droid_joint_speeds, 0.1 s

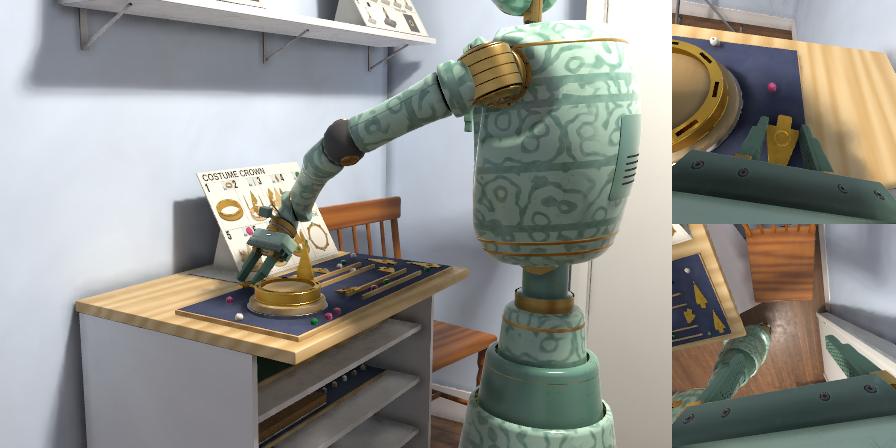R joints 49 86 -25 115 149 -140 82, 352 -448 370, 0 0 -100, 0 -100 0, 110. L joints 72 14 -111 47 79 -95 -21, 577 313 46, 16 67 -73, 98 -21 2, 43. Torso joints 370. Base. Camera -443 1532 438, 54 -83 -17, -84 -54 0

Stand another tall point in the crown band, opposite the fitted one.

[-0.02, 0.00, 0.00, -0.02, -0.02, 0.02, -0.03, 0.00, 0.31, 1.07, 0.32, 1.38, 0.28, 0.20, -0.07, 0.70, 0.000, 0.000, 0.000, 0.00]
